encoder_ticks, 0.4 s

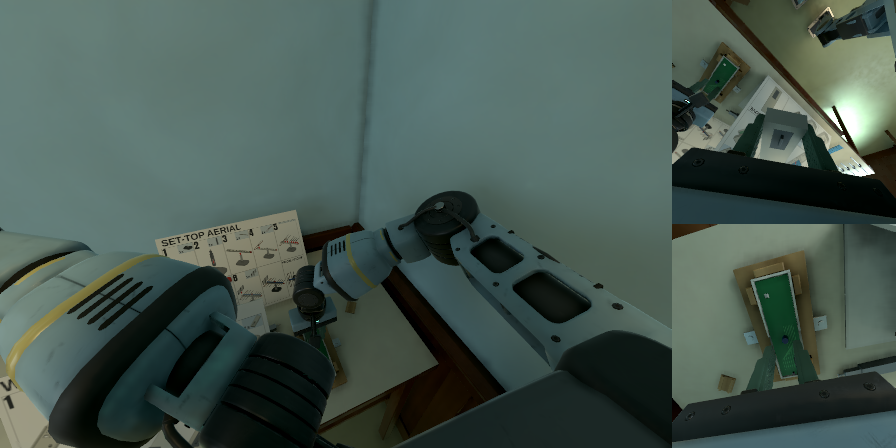R joints 101 13 -126 87 92 -55 69, 452 -78 65, 1 -2 -100, -7 100 -2, 26. L joints 112 5 -96 134 -89 96 -15, 232 35 275, 23 19 -96, -62 79 1, 51. Torso joints 505. Base. Camera 114 -27 668, 79 -25 -56, -31 -95 0
3199,2197,614,3033,3095,1424,2831,26,3322,2110,960,3570,1039,3138,1881,51,505,0,0,2048

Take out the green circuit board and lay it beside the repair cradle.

3192,2194,613,3027,3094,1426,2829,26,3321,2109,959,3568,1039,3138,1880,41,505,0,0,2048
